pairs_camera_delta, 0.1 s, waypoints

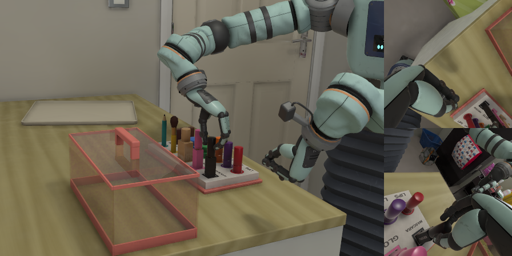R 43 30 985, -4 96 27, 73 21 -64, 23, tips 13 22 105, 20 57 106, 5 57 106. L 140 61 834, -54 0 84, -13 -99 -8, 0, tips 10 -34 104, 18 -38 104, 3 -42 105. Base. Camera 1195, 4 -96 -27

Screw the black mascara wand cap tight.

R: position x=+0 y=+0 z=+1 rotation rx=+0.0 ry=+0.9 rz=+0.2 grip=-7 thumb thumb_x=+0 thumb_y=+3 thumb_z=+0 index index_x=+0 index_y=-3 index_z=+0 middle middle_x=+0 middle_y=-3 middle_z=+0 | L: position x=+0 y=+0 z=+0 rotation rx=-0.3 ry=+0.1 rz=-0.1 thumb thumb_x=+1 thumb_y=-2 thumb_z=-1 index index_x=+1 index_y=-2 index_z=+0 middle middle_x=+0 middle_y=+1 middle_z=-1 | base forward=+0 left=+1 turn_left=+0.0
